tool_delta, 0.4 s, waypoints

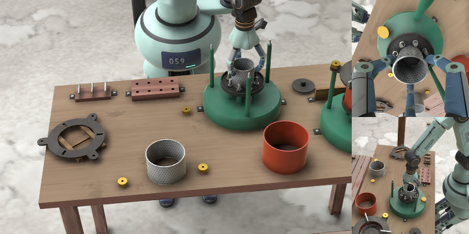R 162 1119 1522, 0 100 0, 24 0 -97, 76, tips 0 -46 147, 39 23 147, -40 23 147. Base. Camera 1289, -3 66 75, 100 5 0

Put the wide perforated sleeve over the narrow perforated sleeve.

R492503449500500500561t500471500i528515500m473516500
